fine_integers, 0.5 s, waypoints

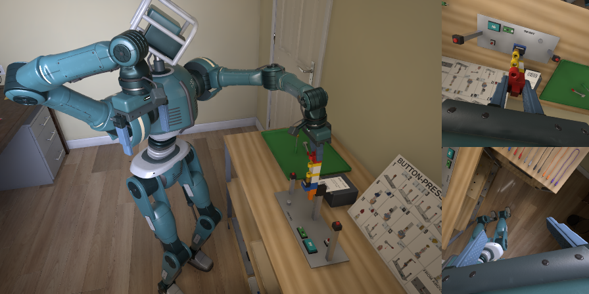R 328 -351 547, 0 0 -100, 0 -100 0, 110. L 608 103 326, 14 11 -98, -72 69 -2, 26. Base. Camera 824 -741 916, -49 67 -56, 82 57 -4
32834,-35086,54747,31410,-13,-1,11000,60775,10296,32574,-11662,27318,771,2583,0,0,0

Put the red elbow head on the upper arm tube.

32831,-35089,54745,31410,-12,0,11000,60801,10278,31287,-11662,27314,768,1,4,-3,0
